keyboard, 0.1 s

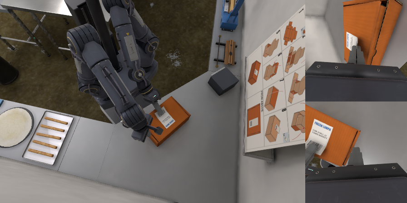R -35 805 195, 20 98 -7, -34 1 -94, 0. L 23 832 317, 48 67 -57, -43 74 51, 0. Base. Camera 948, -2 91 41, 100 2 0

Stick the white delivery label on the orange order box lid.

L> a1 f2 z11
